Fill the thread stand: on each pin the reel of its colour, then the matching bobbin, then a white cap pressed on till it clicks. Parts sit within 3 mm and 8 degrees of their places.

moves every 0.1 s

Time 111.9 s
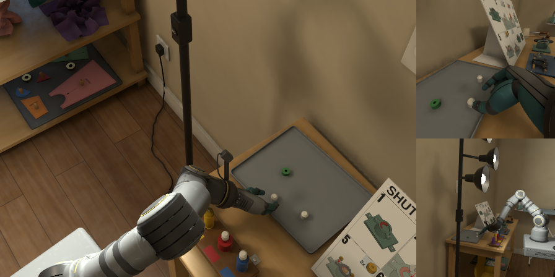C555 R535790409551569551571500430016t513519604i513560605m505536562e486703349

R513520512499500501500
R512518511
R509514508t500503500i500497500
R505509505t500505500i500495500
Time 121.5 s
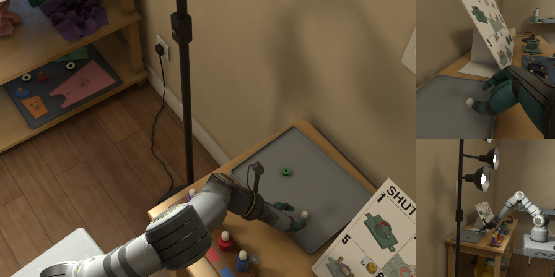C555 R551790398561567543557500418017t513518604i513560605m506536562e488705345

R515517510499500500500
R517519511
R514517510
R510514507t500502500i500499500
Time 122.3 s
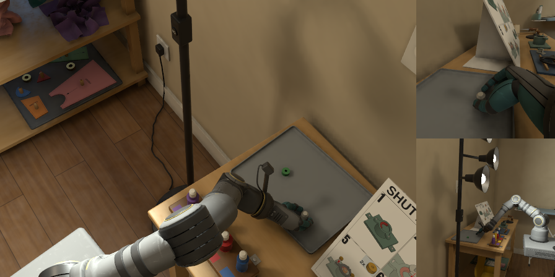C555 R557797402561567542557500418011t513522604i513556605m506536562e493713350

Ri500496500
Ri500496500
Rt499503500i500496500
Ri500496500
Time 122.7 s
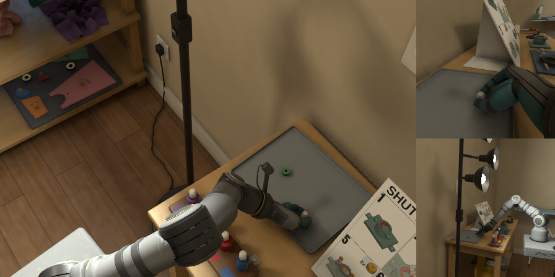C555 R557797402561567542558500418007t513524604i513552605m506536562e493713350

R500499500t499503500i500496500
R499495500t500501500i500497499e500498495
R495489499t501506499i501494498m500501498
R487482498t501510497i501491496m500500497
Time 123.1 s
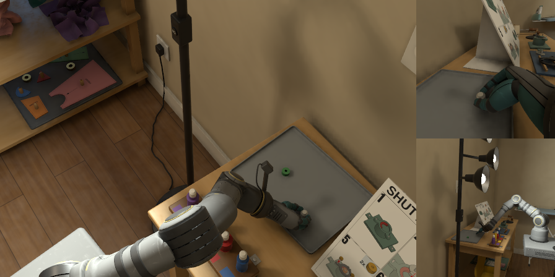C555 R556796402561567543558500418006t513525604i513550605m506537561e493713349

R477477497
R465474496500501500500t501511497i501490497m500500497
R454472495500502500500
R446472494m500500497
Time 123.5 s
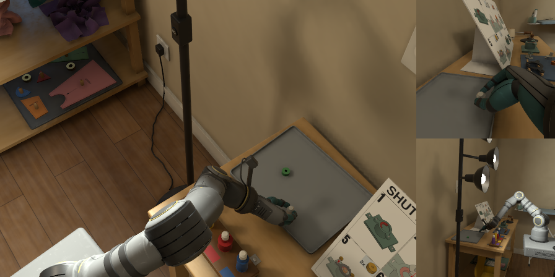C555 R545788400561567542557500418005t513526604i513550605m506537558e488705347

R442472493500503500500i502490497
R440473492500504500500
R439474493500504501500m500500498e469472497
R438475493500504501500e467474497
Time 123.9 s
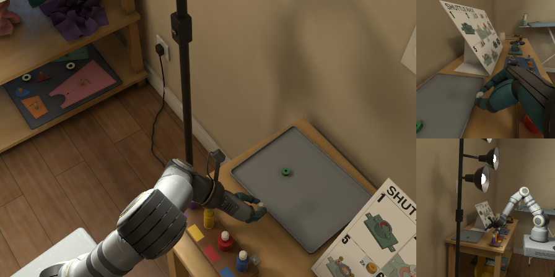C555 R526779398563567541554500416005t513526604i514550605m506537555e478695346

R438476493e466476497
R440479493499503500500m500501498
R444481493499503500500
R452487494
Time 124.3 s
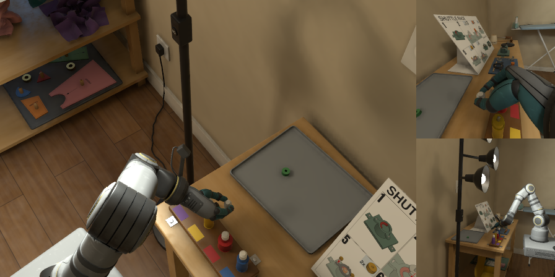C555 R508772396564567539552500414005t513526604i514550605m506537553e468687345

R461493495
R474500496
R485504498
hold
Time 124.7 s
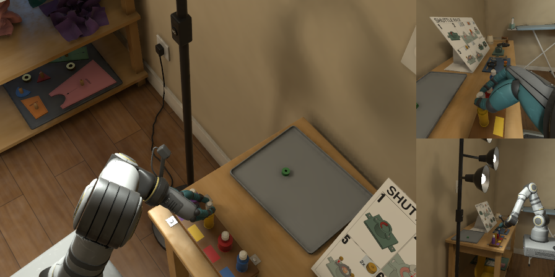C555 R499772394564567538551500414005t513526604i514550605m506538553e463685346

hold
R500501500
hold
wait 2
R501503501
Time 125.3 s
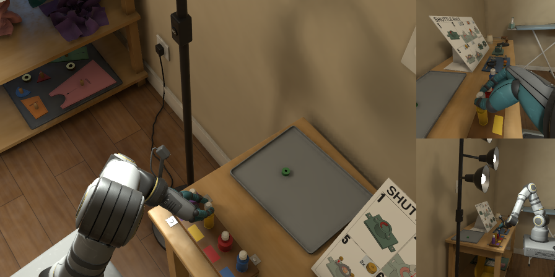C555 R499773394564567538551500414005t513526604i514550605m506538553e464686346

R502507501t502510497
R502508501
R502508501
R501507501
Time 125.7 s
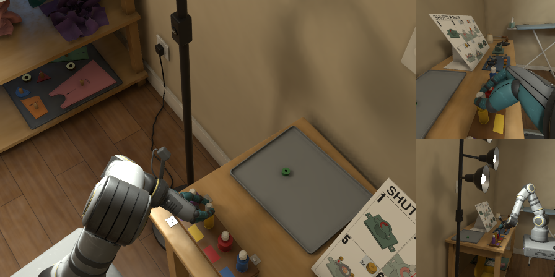C555 R499775395564567538551500414005t514526604i514550605m506538553e466687348

R500506500
R500506500
R500506499
hold
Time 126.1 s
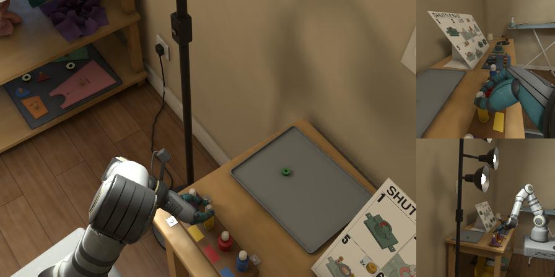C555 R499777395564567538551500414005t514526604i514551605m506538553e468688349

R501502500
hold
hold
R501502500t501513496i501487495
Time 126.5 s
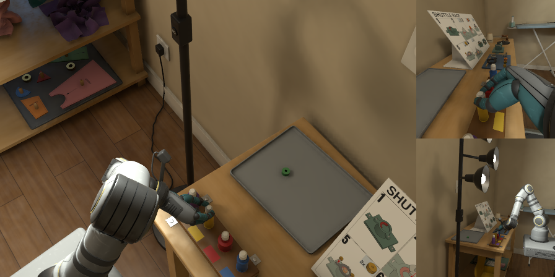C555 R499777395564567538551500414005t514526604i514550605m506538553e468689350

R501503500t502521492i503480491
R501505500t503525489i505476488
R501506500i505476488
R501507500
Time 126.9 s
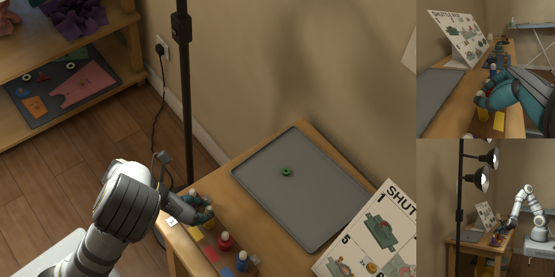C555 R499778394564567538551500414004t517527604i513550605m506538553e469689350

R500508501t500524490
R501507501
hold
R502501501
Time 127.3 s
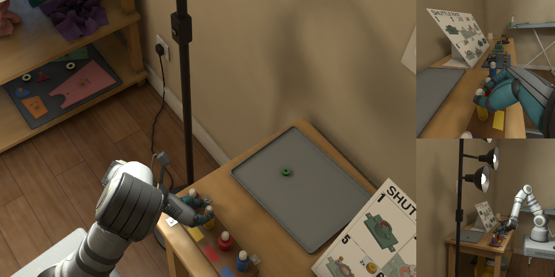C555 R499779394564567538551500414003t517528604i513549605m506538553e470690351

R501497501
R501494501
R501493501
hold
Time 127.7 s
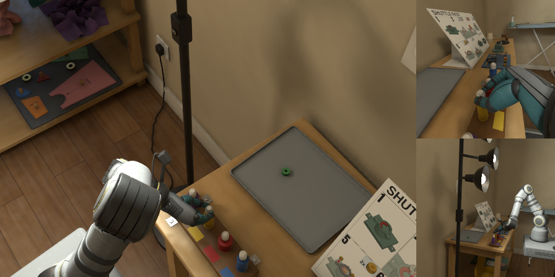C555 R499778395564567537551500414004t514527604i513550605m506538553e469689350

R501494500
R500495500
hold
hold
